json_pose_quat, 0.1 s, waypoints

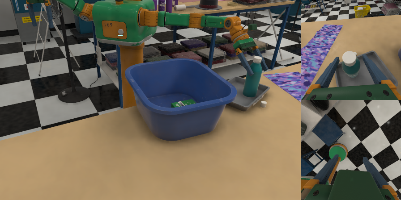R 346 -251 239, 0 0 -100, 0 -100 0, 80. L 281 699 124, 50 57 -65, 75 -66 0, 76. Camera 1315 581 553, -81 -26 -52, -31 95 1
{"right": {"position": [0.346, -0.251, 0.239], "rotation": [0.000, 1.000, 0.000, -0.001], "gripper": 0.080}, "left": {"position": [0.281, 0.699, 0.124], "rotation": [0.172, -0.830, -0.371, -0.379], "gripper": 0.076}}

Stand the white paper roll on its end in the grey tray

{"right": {"rotation": [0.000, 1.000, 0.000, 0.000]}, "left": {"position": [0.311, 0.703, 0.177], "rotation": [0.181, -0.820, -0.352, -0.412]}}
